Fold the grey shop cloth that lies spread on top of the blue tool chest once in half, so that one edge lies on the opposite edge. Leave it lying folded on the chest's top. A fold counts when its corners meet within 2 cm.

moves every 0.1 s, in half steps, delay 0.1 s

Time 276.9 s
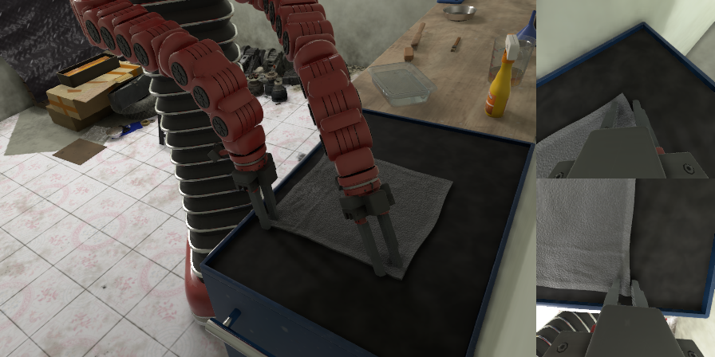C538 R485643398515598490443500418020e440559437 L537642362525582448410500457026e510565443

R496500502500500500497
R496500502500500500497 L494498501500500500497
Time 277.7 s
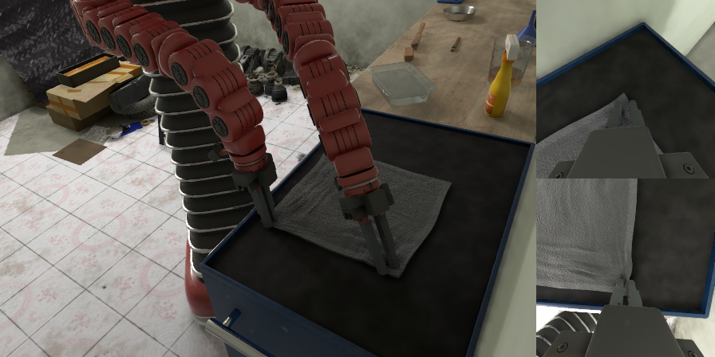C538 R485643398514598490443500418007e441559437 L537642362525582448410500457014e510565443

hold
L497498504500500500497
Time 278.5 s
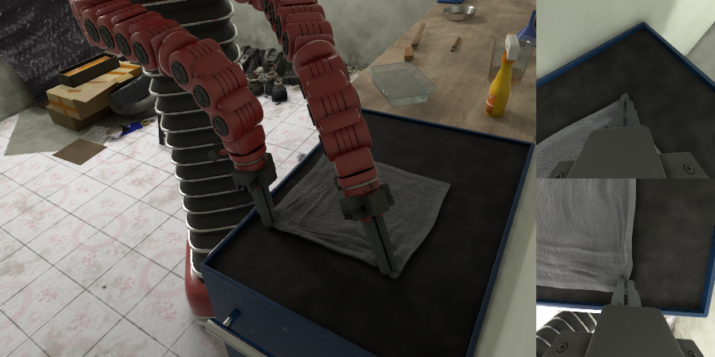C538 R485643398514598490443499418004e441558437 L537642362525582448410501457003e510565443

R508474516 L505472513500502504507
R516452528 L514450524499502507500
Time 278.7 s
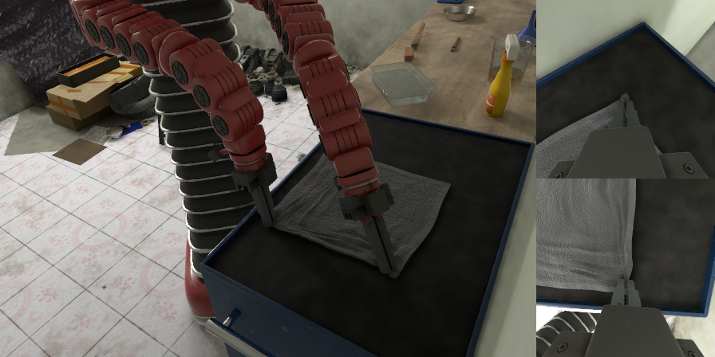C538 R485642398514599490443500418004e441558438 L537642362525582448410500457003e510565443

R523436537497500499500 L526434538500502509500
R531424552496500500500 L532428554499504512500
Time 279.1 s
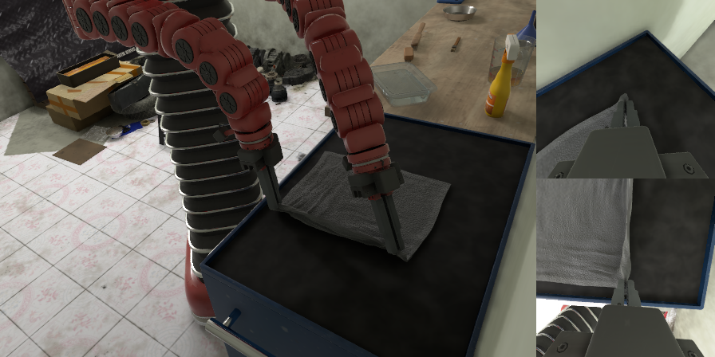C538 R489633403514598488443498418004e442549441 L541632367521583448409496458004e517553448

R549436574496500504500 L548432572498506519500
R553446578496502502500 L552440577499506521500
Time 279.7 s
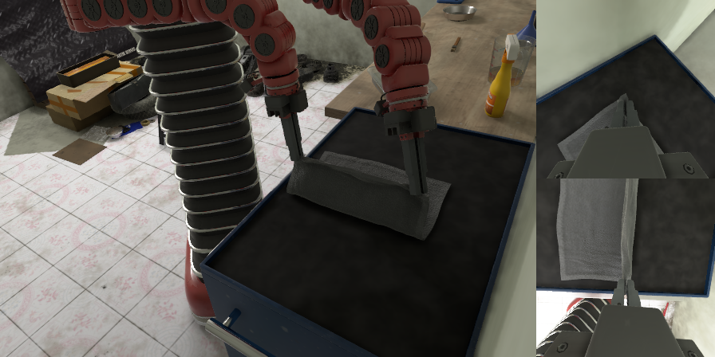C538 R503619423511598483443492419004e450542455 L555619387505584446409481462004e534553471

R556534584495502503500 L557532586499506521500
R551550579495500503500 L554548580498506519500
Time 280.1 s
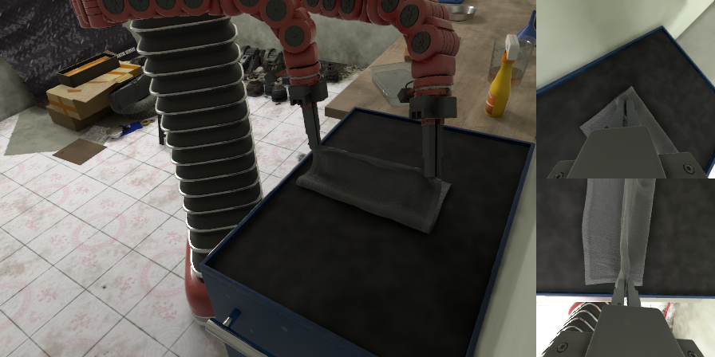C538 R513625437509597479442488419004e461544465 L566623401493583445411470466004e544562481

R535566556494500501500 L535566556500504513500
R527558545 L526558543500502509500
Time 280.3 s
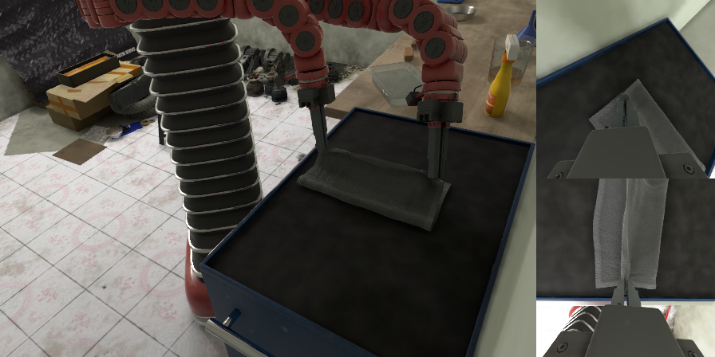C538 R518630443509597477442486419004e466547470 L570629407487583445412465468004e548568484

R517542529 L518542531501502506500
R508522516 L507520519
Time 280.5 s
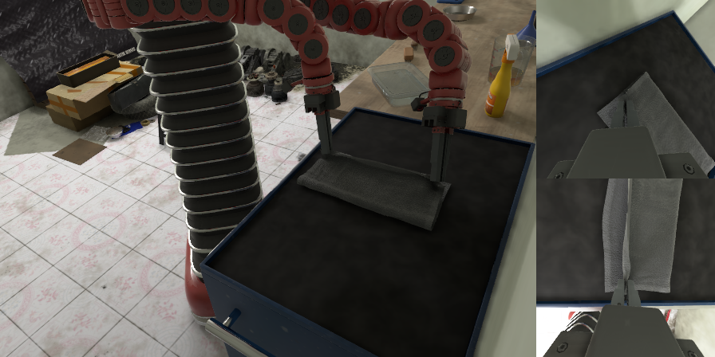C538 R521636448508597476443485419004e469551474 L573635411484582445413462469004e550572486

L500506509
L497498504
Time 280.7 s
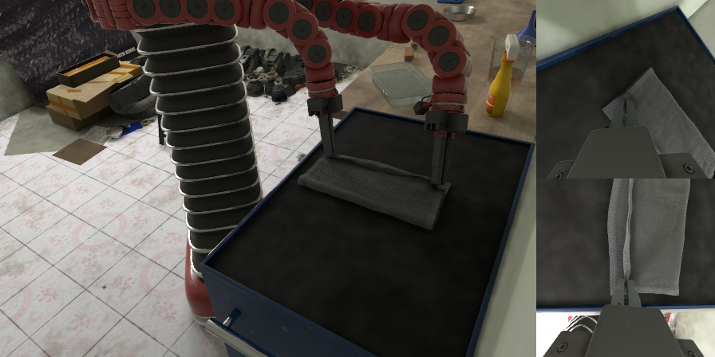C538 R522639449508597476443485420004e471553476 L574638413482582446413461469004e552573487

hold
hold
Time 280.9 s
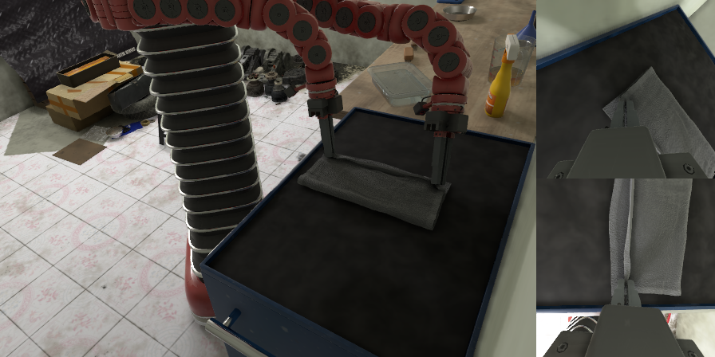C538 R522640449508597476443485420004e471553476 L574638413482582446413461469004e552573487

R499496503498500501532 L497494504500500500532
R499494503 L496490502
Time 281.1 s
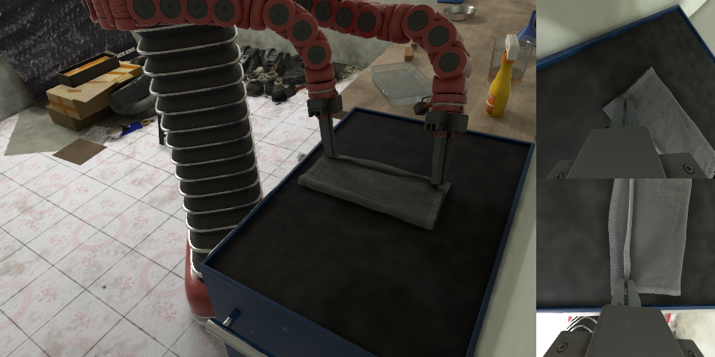C538 R522640449508597476443485420004e471553476 L574638413482582446413461469004e552573487

R496486502 L497482504
R496476502 L497476504
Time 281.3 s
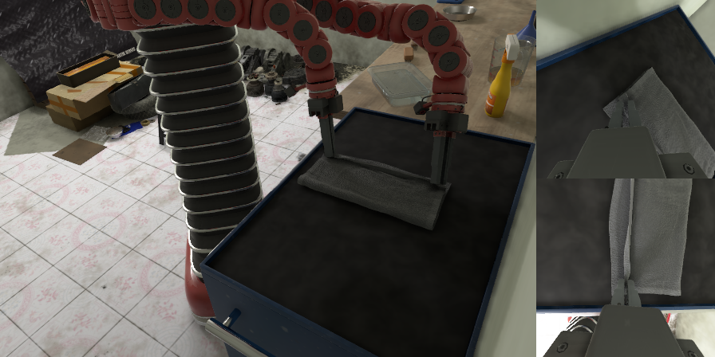C538 R522639450508597475443484420008e471553476 L574638413482582446413461469015e552573487

R495462503 L496464506
R496448506 L498450510e502478508
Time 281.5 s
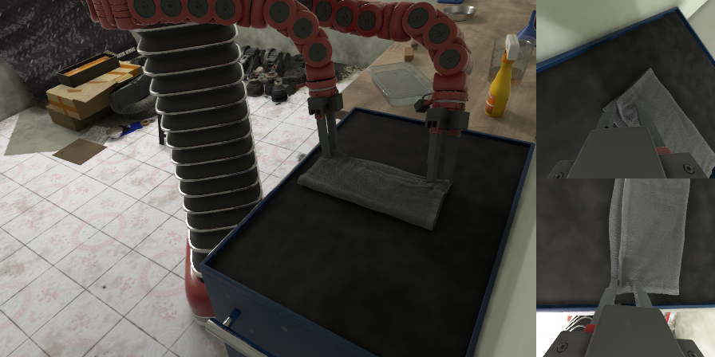C538 R522638449508597475443484420036e471552476 L574636413483582446413461469036e552572487

R495432507 L500436513e503474510
R495424507 L502426517e504470512
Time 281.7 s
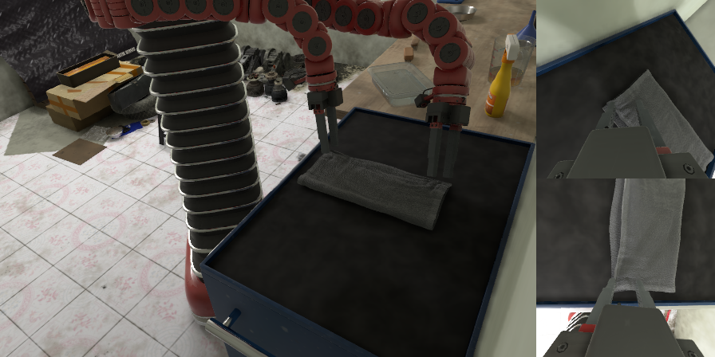C538 R522634450508596475443484420036e470550476 L574633414483582446414461469036e552571488

R495430507 L500432518e505474509
R495446507 L501448515e506476508
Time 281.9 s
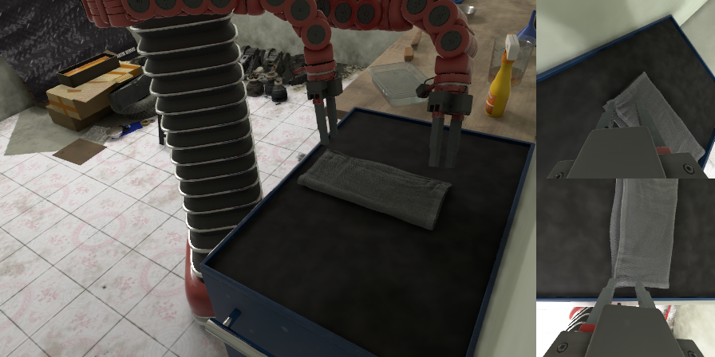C538 R522628450508596475443484420036e469546476 L575627415483582446414461468036e552569489

R495466507 L498468510e506484504
Le505490502
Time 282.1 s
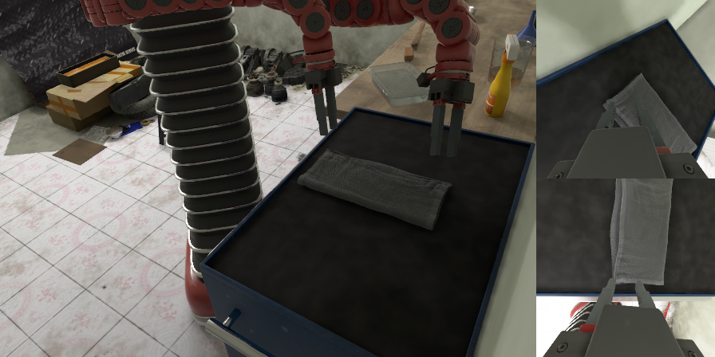C538 R521622451508596475443484420036e468543476 L575622416483582446413461468036e552567489

hold
hold
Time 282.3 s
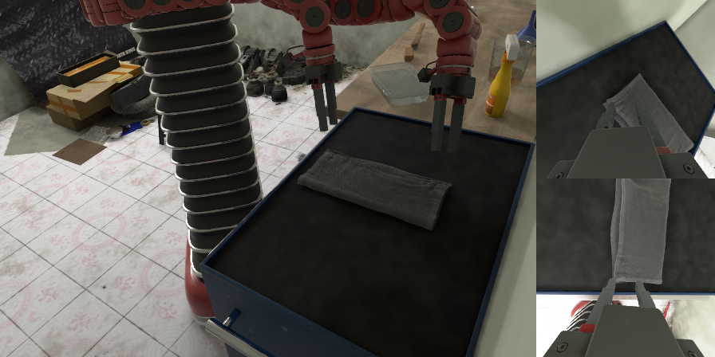C538 R522621451508596475443484420036e468543476 L575620417483582446414461469036e552566490

hold
hold
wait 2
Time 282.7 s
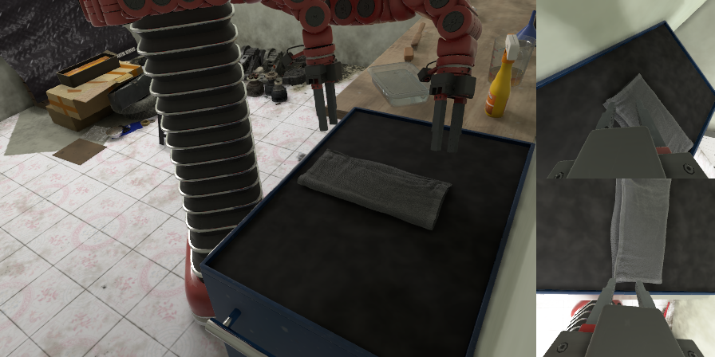C538 R521621451508597475443484420036e468543476 L575620417482582446414461469036e552566490

R496500502
hold
R496498502
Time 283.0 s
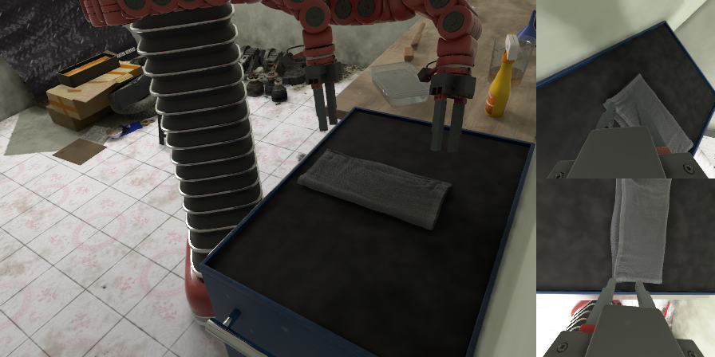C538 R521621451508597475443484420036e468543476 L575620417482582446414461469036e552566490

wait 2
R484490495 L493486504
R472482489 L490476503
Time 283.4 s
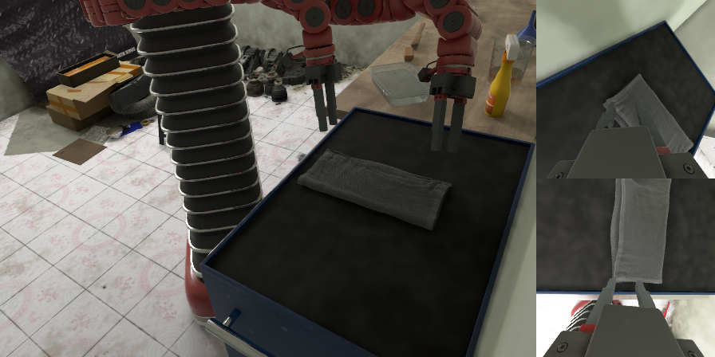C538 R521621451508597475443484420036e468543476 L575620417482582446414461469036e552566490

R469480487 L488472504
R471482488 L486476503
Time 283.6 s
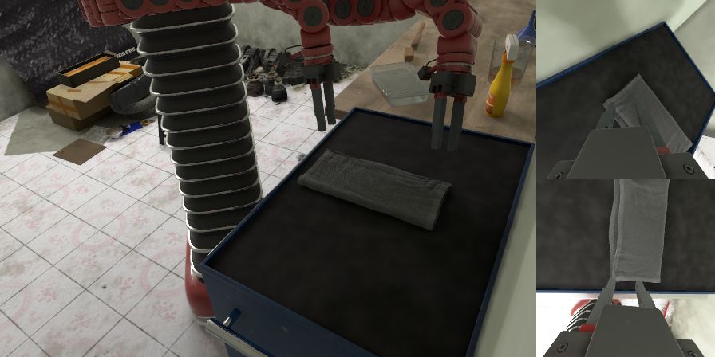C538 R520620450508596475443484420036e466542475 L575618417483582445414461469036e552566490

R477484489 L488480504
R479486490 L493482504
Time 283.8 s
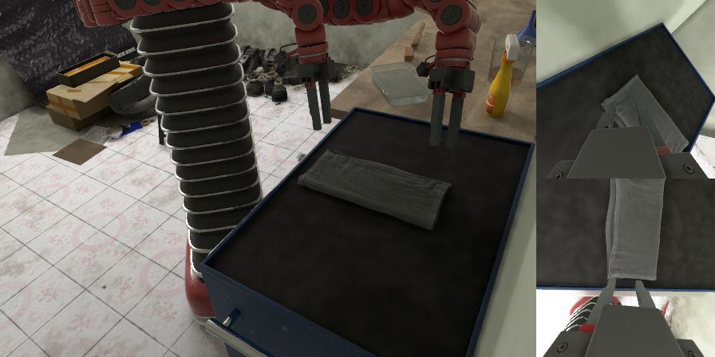C538 R517618449508596475443484420036e463542474 L574616417482582446414461469036e551566490

R481486494e484512490 L495482503e501494497
R490482498499494498500e487538500 L492480502e501486502
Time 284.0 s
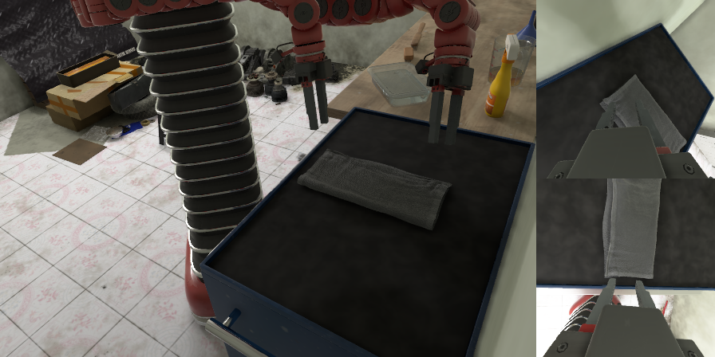C538 R515617448508597475443484420036e461541473 L573615417482582446414461469036e551565489

R488480495499496498500e490566512 L490480503
R474482488500502500500e495580530 L490478503
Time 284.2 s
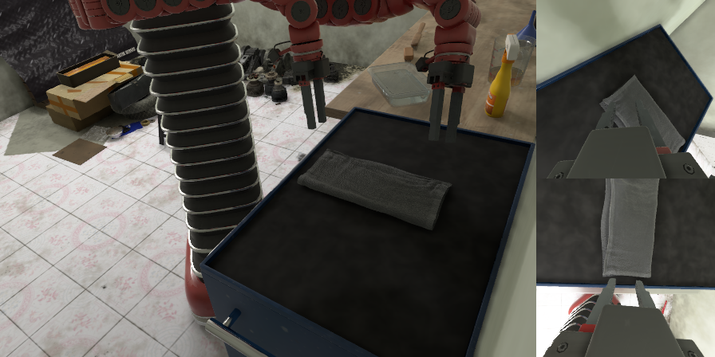C538 R515616447509596475444484419036e460543473 L573614417483582446413461469036e550565489

R457480477e500578540 L488470504e500478504
R446478473e502558544 L486464503e501470511
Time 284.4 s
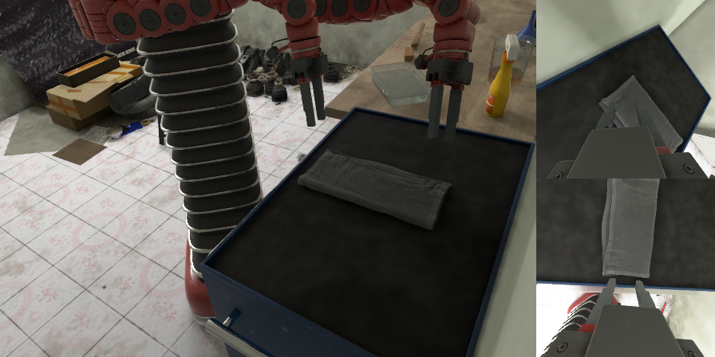C538 R514614447510596475444484418036e459550475 L572612417483582446414461469036e550564490

R445480476501504502500e503538537 L484464504e502468513
R453482481e504522525 L487466505e502476508
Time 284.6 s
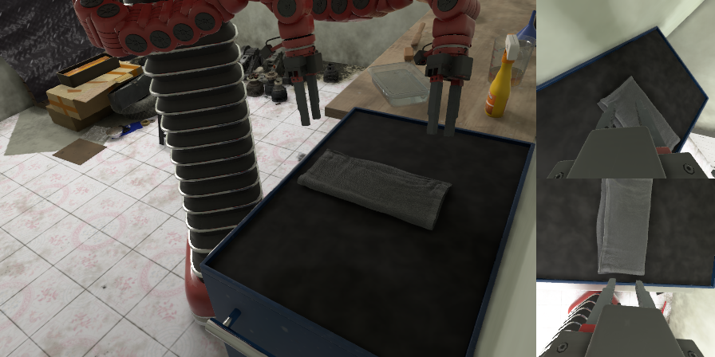C538 R510612444509596475443485419036e458556479 L572609417483582446414461469036e550561490

R467486488e507512514 L488476504e502486504
L492486502
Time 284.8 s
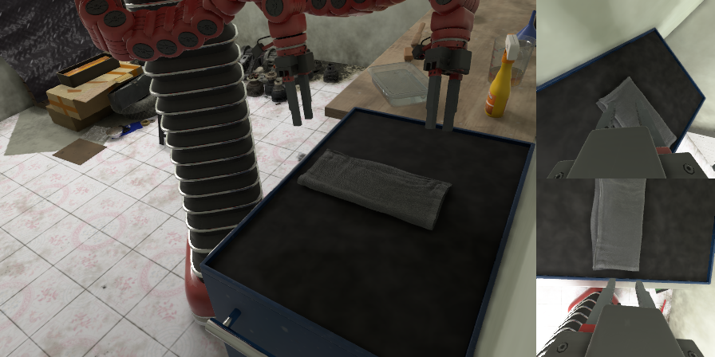C538 R506610442509597476442485420036e458558482 L571606417483582446413461469036e550559491

R493496499499500503500
hold
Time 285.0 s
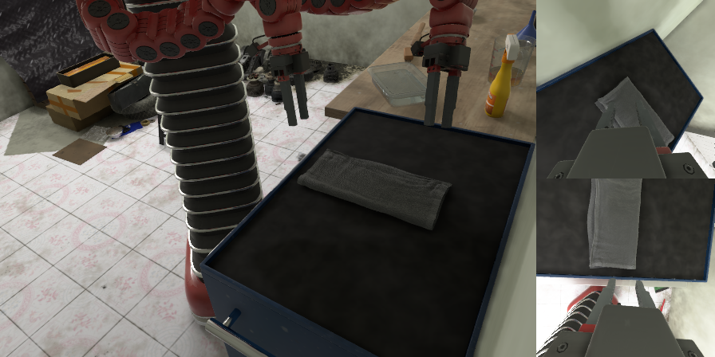C538 R504609441509597476442485420036e458559483 L570605417483582446413461469036e550558491

hold
hold
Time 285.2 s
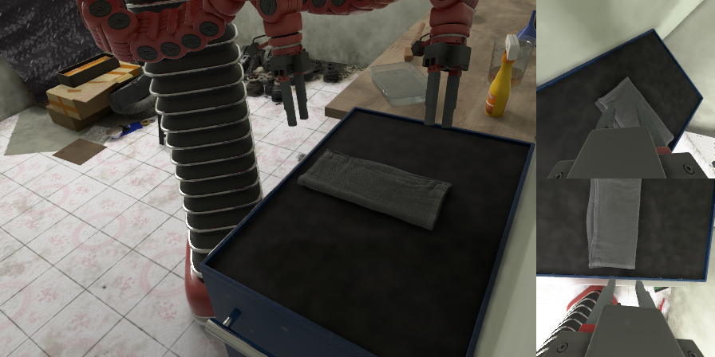C538 R504610441508597476442485420036e459559483 L570605417482582446414461469036e550558491

hold
hold
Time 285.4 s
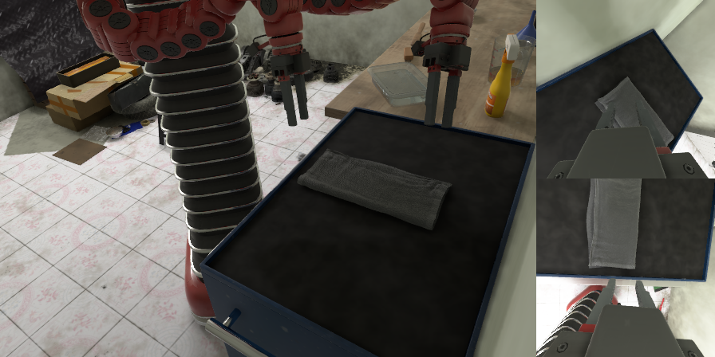C538 R504610441508597476442484420036e459559483 L570605417482582446414461469036e550558491

hold
hold
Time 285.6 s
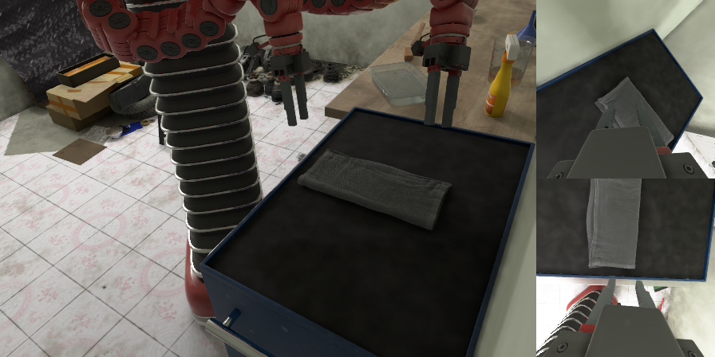C538 R504610441508597475442484420036e459559483 L570605417482582446414461469036e550558491

hold
hold
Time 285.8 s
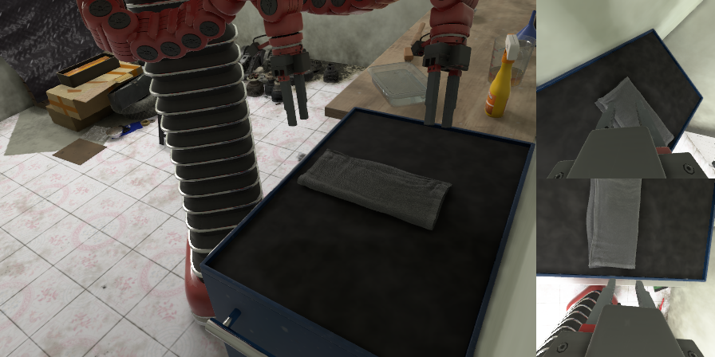C538 R504610441508597475442484420036e459559483 L570605417482582446414461469036e550558491

hold
hold
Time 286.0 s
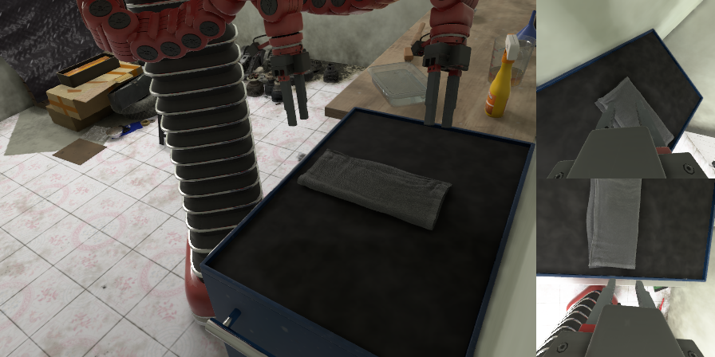C538 R504610441508597475442484420036e459559483 L570605417482582446414461469036e550558491

done
